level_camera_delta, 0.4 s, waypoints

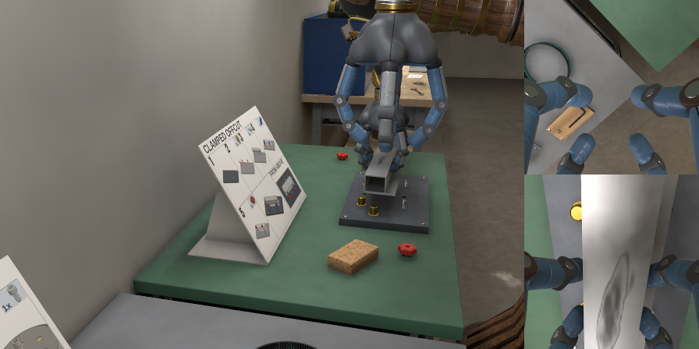R 325 465 1422, 0 100 0, 49 0 -87, 65, tips 0 -43 177, 42 10 176, 6 41 176, -39 -8 176. L 190 214 801, 0 100 0, 28 0 96, 60, tips 0 40 179, 40 0 179, 0 -40 179, -39 0 179. Base. Camera 1397, 0 33 94, 100 1 0

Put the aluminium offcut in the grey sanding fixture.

R500524505500495500485t502526488i465469480m473465480r532529482 L500500500500500500499t500500500i500500500m500500500r499500500 B500500500
